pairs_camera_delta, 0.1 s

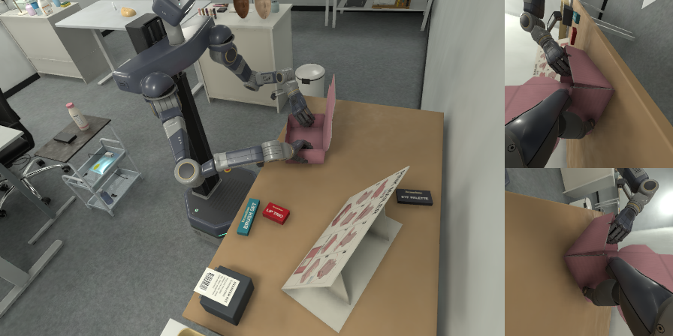R 220 -30 1218, 71 52 47, 12 -75 65, 6, tips 17 47 123, 21 68 125, 4 68 125, -13 68 122, -27 68 109. L 260 -217 1388, 69 60 41, 21 -70 68, 7, tips 16 -46 123, 21 -69 125, 4 -68 125, -12 -68 122, -27 -68 110. Base. Camera 1694, -13 -68 -72

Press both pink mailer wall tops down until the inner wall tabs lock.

R: position x=+1 y=+12 z=+10 rotation rx=-1.0 ry=+1.3 rz=-3.2 grip=-6 thumb thumb_x=-1 thumb_y=+4 thumb_z=-1 index index_x=+0 index_y=-1 index_z=+0 middle middle_x=+0 middle_y=-2 middle_z=-1 ring ring_x=+0 ring_y=-1 ring_z=+0 little little_x=+0 little_y=-1 little_z=+0 | L: position x=+4 y=+11 z=+12 rotation rx=+0.5 ry=+4.1 rz=-1.2 grip=-7 thumb thumb_x=+0 thumb_y=-5 thumb_z=-2 index index_x=+0 index_y=+0 index_z=+0 middle middle_x=+0 middle_y=+2 middle_z=-1 ring ring_x=+0 ring_y=+1 ring_z=+0 little little_x=+0 little_y=+1 little_z=+0 | base forward=+0 left=+0 turn_left=+0.0
